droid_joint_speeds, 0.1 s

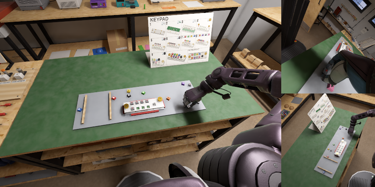R joints 100 86 -134 86 140 -60 -109, 335 -394 22, 1 5 -100, 13 99 5, 12, tips 13 22 104, 12 57 105, 6 36 62, -8 34 55, -18 33 50. Torso joints 723. Base. Head -24 52. Camera 119 -34 558, 57 -25 -78, -40 -92 0

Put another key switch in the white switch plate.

[0.00, 0.00, 0.00, 0.00, 0.00, 0.00, 0.00, 0.89, -0.001, 0.040, 0.000, 0.001, -0.036, 0.001, 0.000, 0.000, 0.000, 0.000, 0.000, 0.000, 0.000, 0.000, 0.000, 0.000, 0.000, 0.000, 0.00, 0.00, 0.00]
